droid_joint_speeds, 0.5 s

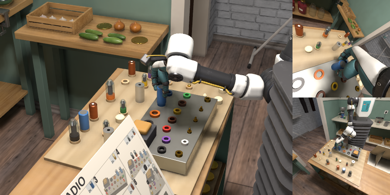R joints 11 -4 99 -38 -95 63, 433 -304 119, -1 1 -100, 33 -94 -1, 35, tips 14 21 124, 24 71 125, 5 71 125, -10 41 57, -22 41 52. Torso joints 458. Base. Camera 518 946 882, -2 -84 -53, -100 3 0

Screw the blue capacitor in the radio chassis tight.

[-0.34, 0.67, 0.50, 1.54, 0.48, -1.51, 0.63, 0.000, 0.000, 0.000, 0.000, 0.000, 0.000, 0.002, 0.004, 0.000, 0.000, -0.001, 0.007, -0.001, 0.003, 0.011, 0.000, 0.000, 0.000, 0.000]
